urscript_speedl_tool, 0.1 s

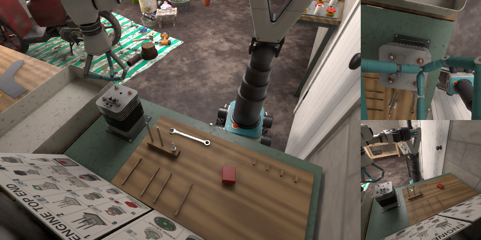R -279 474 567, -1 100 1, 76 0 65, 7, tips 0 -8 167, 9 5 167, -9 5 167. Base. Camera 662, -6 78 62, 100 7 0

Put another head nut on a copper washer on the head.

speedl(in_tool([-0.004, 0.001, 0.031, 0.00, 0.00, 0.00]), a=5)
rq_move(255)
set_thumb([0.000, 0.000, 0.000])
set_index([0.000, 0.000, 0.000])
set_middle([0.000, 0.000, 0.000])
set_base([0.000, 0.000, 0.00])
